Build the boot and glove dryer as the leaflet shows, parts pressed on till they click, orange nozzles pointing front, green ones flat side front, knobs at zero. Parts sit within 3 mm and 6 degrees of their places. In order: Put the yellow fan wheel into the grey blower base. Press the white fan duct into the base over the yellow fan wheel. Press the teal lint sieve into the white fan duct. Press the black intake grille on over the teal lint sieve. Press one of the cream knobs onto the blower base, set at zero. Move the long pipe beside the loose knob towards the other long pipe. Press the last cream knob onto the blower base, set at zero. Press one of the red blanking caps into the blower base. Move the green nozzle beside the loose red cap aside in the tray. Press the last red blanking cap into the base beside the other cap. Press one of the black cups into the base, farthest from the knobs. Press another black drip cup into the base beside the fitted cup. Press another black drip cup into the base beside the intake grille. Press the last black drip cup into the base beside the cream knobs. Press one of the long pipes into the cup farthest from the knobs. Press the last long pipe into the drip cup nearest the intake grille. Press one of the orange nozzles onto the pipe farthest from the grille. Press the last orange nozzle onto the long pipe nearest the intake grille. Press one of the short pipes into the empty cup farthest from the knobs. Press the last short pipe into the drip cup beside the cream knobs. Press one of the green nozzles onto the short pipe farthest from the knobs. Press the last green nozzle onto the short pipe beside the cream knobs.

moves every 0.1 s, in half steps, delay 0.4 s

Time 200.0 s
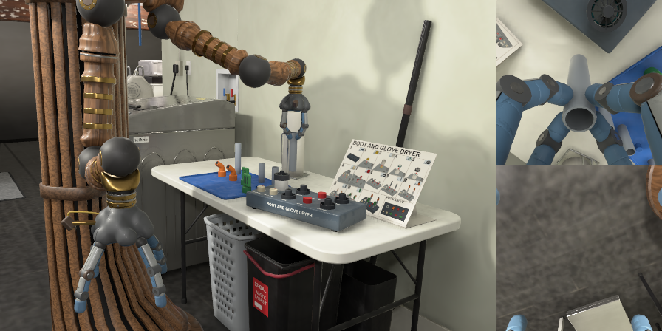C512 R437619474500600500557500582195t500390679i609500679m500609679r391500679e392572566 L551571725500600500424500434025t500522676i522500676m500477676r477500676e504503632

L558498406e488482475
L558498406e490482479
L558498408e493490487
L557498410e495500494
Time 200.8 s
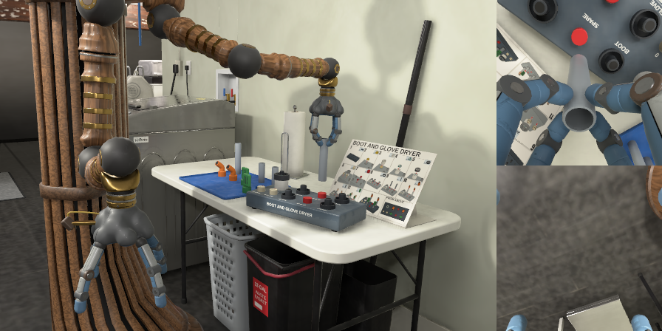C512 R437619474500600500557500582195t500390679i609500679m500609679r391500679e392572566 L578571683499600501424500434025t500522676i522500676m500477676r477500676e496496618

L516516475
hold
L500502502
hold
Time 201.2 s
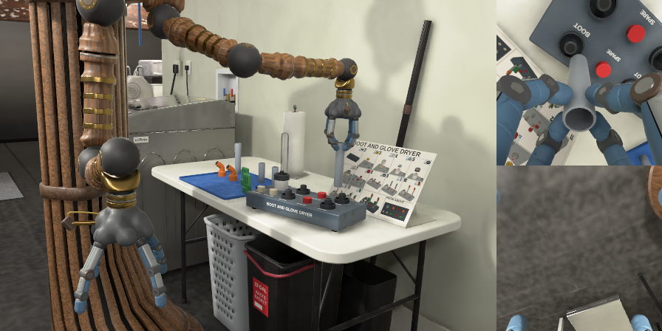C512 R437619474500600500557500582195t500390679i609500679m500609679r391500679e392572566 L589572664499600501424500434025t500522676i522500676m500477676r477500676e496495618

hold
L498498502
hold
L498498504
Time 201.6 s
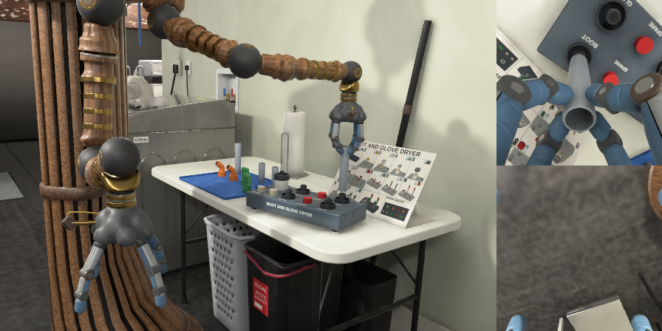C512 R437619474500600500557500582195t500390679i609500679m500609679r391500679e392572566 L592574661500600500424500435025t500522676i522500676m500477676r477500676e496496618

L498498506
hold
hold
hold
L498504504498500502500
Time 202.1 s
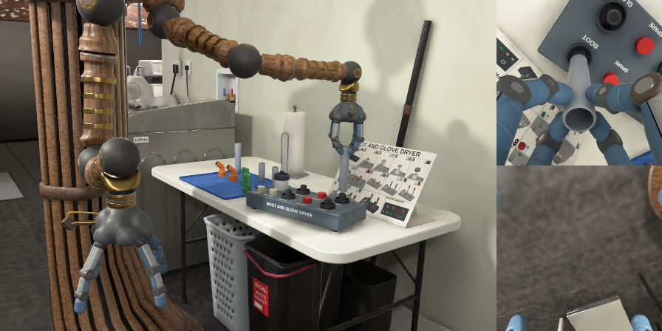C512 R437619474500600500557500582195t500390679i609500679m500609679r391500679e392572566 L592574661500600500424500435025t500522676i522500676m500477676r477500676e496496618

L498508504
L500514506
L500520504
L498528504e503508508
L496534502
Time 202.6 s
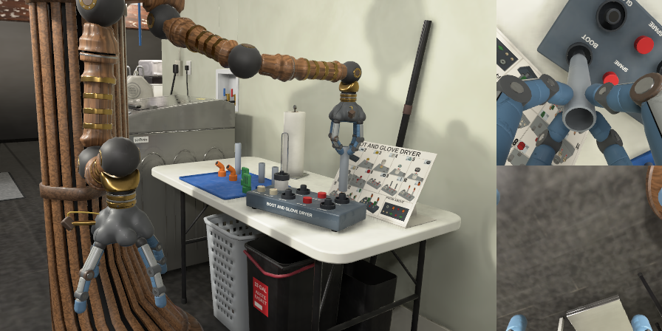C512 R437619474500600500557500582195t500390679i609500679m500609679r391500679e392572566 L591575661500600500424499435025t500522676i522500676m500477676r477500676e497496619

L498536502
L498532502
L498518502
hold
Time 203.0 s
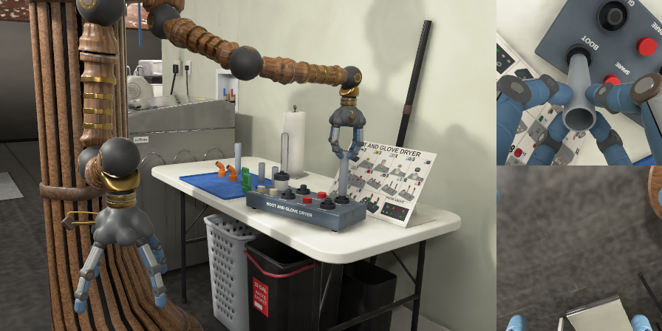C512 R437619474500600500557500582195t500390679i609500679m500609679r391500679e392572566 L592579661499600499424499435025t500522676i522500676m500477676r477500676e497498620

L498506504
L498502504
hold
hold
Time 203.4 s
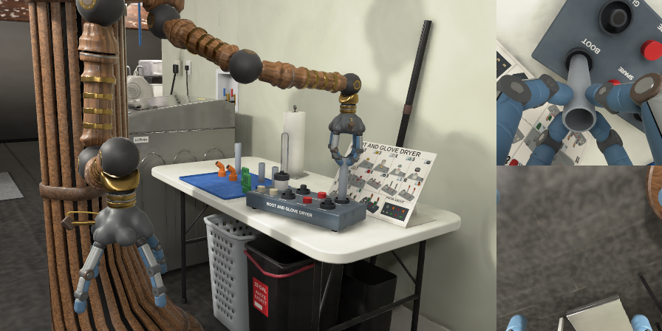C512 R437619474500600500557500582195t500390679i609500679m500609679r391500679e392572566 L592585661499600499424499435025t500522676i522500676m500477676r478500676e497500621

hold
Lt500484491i475501485m501524486r525500485
Lt500495498i491500496m500509496r509500496
Lt500501500i501500500m500499500r499500500
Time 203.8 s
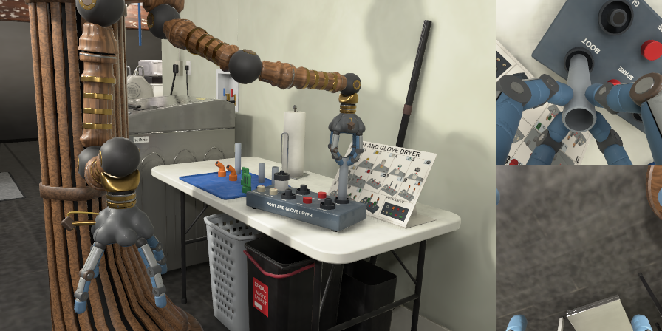C512 R437619474500600500557500582195t500390679i609500679m500609679r391500679e392572566 L592585661499600499424499435025t500522676i522500676m500477676r478500676e497500621

Lt500501500
Lt500501500i501500500m500499500r499500500
L498502502t500502500i502500500m500498500r498500500
Lt500505500i506500500m500494500r495500500
Lt500508500i508500501m500492501r492500501
Lt500507501m500493502r493500502
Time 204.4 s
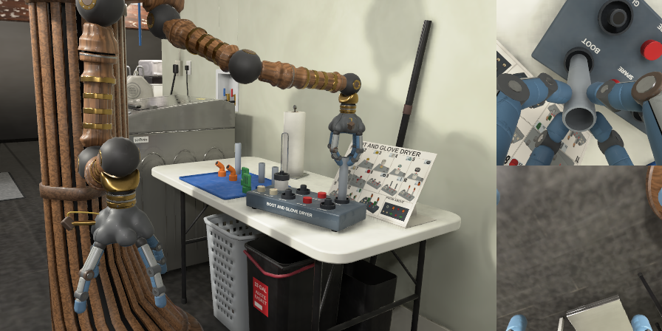C512 R437619474500600500557500582195t500390679i609500679m500609679r391500679e392572566 L592585661499600499424499435029t500524677i524500677m500476676r475500676e497500621

Li504500502m500496502
Lt500502501i502500501
Lt500501501m500499501r499500501
hold
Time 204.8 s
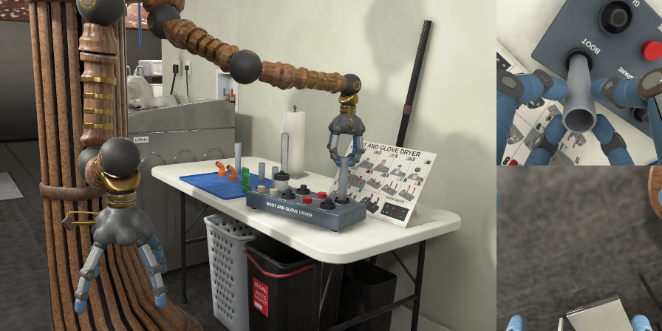C512 R437619474500600500557500582195t500390679i609500679m500609679r391500679e392572566 L592585661499600499424499435042t500531677i531500677m500469677r470500677e497501621

Li501500500
hold
L498496504
L498486504
L498470502
L496450504e507474493
L493438511e507468491
L484448529
